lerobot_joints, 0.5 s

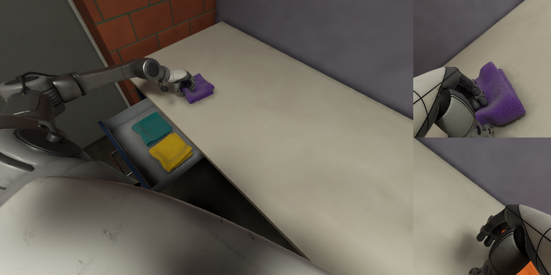R joints 61 128 -92 117 -105 27 -135, 373 -591 1003, 0 0 -100, 91 -41 0, 46, tips 14 20 134, 25 82 135, 6 82 135, -11 82 131. L joints 26 67 -40 82 -90 29 156, 643 380 843, 15 -8 -98, -88 44 -17, 32, tips 15 -30 133, 24 -77 135, 6 -80 135, -11 -78 132. Torso joints 746. Base. Head 25 58. Camera 116 28 1430, 48 22 -85, 42 -91 0
{"right_j1.pos": 61.0, "right_j2.pos": 127.8, "right_j3.pos": -92.2, "right_j4.pos": 117.4, "right_j5.pos": -104.9, "right_j6.pos": 26.8, "right_j7.pos": -134.9, "right_grip.pos": 44, "right_thumb_x.pos": 13.5, "right_thumb_y.pos": 19.9, "right_thumb_z.pos": 134.3, "right_index_x.pos": 25.0, "right_index_y.pos": 81.6, "right_index_z.pos": 135.0, "right_middle_x.pos": 6.4, "right_middle_y.pos": 81.6, "right_middle_z.pos": 135.1, "right_ring_x.pos": -11.5, "right_ring_y.pos": 82.3, "right_ring_z.pos": 131.1, "left_j1.pos": 26.3, "left_j2.pos": 66.8, "left_j3.pos": -40.2, "left_j4.pos": 82.2, "left_j5.pos": -89.8, "left_j6.pos": 29.4, "left_j7.pos": 156.0, "left_grip.pos": 30, "left_thumb_x.pos": 15.4, "left_thumb_y.pos": -30.4, "left_thumb_z.pos": 132.7, "left_index_x.pos": 24.5, "left_index_y.pos": -77.0, "left_index_z.pos": 135.1, "left_middle_x.pos": 6.5, "left_middle_y.pos": -79.5, "left_middle_z.pos": 134.9, "left_ring_x.pos": -11.3, "left_ring_y.pos": -78.3, "left_ring_z.pos": 131.7, "t1.pos": 746.0, "forward.pos": 0.0, "left.pos": 0.0, "turn_left.pos": 0.0, "pan.pos": 24.9, "tilt.pos": 57.9}

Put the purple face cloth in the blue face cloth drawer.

{"right_j1.pos": 61.0, "right_j2.pos": 127.8, "right_j3.pos": -92.1, "right_j4.pos": 117.5, "right_j5.pos": -104.9, "right_j6.pos": 26.9, "right_j7.pos": -134.9, "right_grip.pos": 44, "right_thumb_x.pos": 13.4, "right_thumb_y.pos": 20.6, "right_thumb_z.pos": 134.3, "right_index_x.pos": 25.0, "right_index_y.pos": 81.7, "right_index_z.pos": 135.0, "right_middle_x.pos": 6.4, "right_middle_y.pos": 81.8, "right_middle_z.pos": 135.2, "right_ring_x.pos": -11.5, "right_ring_y.pos": 82.5, "right_ring_z.pos": 131.1, "left_j1.pos": 26.5, "left_j2.pos": 66.7, "left_j3.pos": -40.3, "left_j4.pos": 82.0, "left_j5.pos": -90.0, "left_j6.pos": 29.6, "left_j7.pos": 156.1, "left_grip.pos": 17, "left_thumb_x.pos": 15.8, "left_thumb_y.pos": -40.4, "left_thumb_z.pos": 131.1, "left_index_x.pos": 24.1, "left_index_y.pos": -69.3, "left_index_z.pos": 133.8, "left_middle_x.pos": 6.5, "left_middle_y.pos": -74.7, "left_middle_z.pos": 134.4, "left_ring_x.pos": -11.3, "left_ring_y.pos": -72.7, "left_ring_z.pos": 131.8, "t1.pos": 745.9, "forward.pos": 0.0, "left.pos": 0.1, "turn_left.pos": 0.0, "pan.pos": 24.9, "tilt.pos": 57.9}
